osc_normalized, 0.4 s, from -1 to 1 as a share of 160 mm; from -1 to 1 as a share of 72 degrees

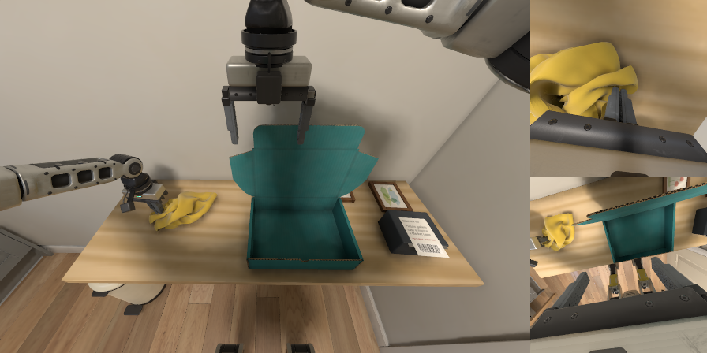R 403 -5 369, 0 0 -100, 0 -100 0, 110. L 485 380 15, 0 -1 -100, 13 99 -1, 2. Base. Head 0 45. Camera 121 -1 546, 71 0 -71, 0 -100 0

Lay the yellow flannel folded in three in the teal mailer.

[0.000, 0.000, 0.000, 0.000, 0.000, 0.000, -1.00, -0.004, -0.010, 0.061, 0.000, 0.000, 0.000, 1.00, 0.000, 0.000, 0.000, 0.000, 0.000]
